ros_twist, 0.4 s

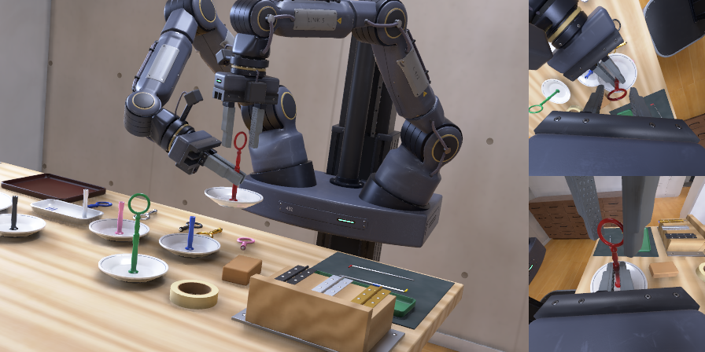R 535 -74 934, -3 92 -38, 100 3 0, 9. L 535 -75 1002, 0 0 -100, -78 63 0, 45. Camera 1753 424 1223, -92 -34 -21, -36 92 12

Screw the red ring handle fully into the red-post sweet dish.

right_twist: {linear: {x: 0.000, y: 0.000, z: 0.000}, angular: {x: 0.00, y: 0.00, z: 0.00}}
right_gripper: {position: 0.000}
left_twist: {linear: {x: -0.002, y: 0.000, z: 0.000}, angular: {x: -0.01, y: 0.00, z: 2.09}}
left_gripper: {position: 0.045}
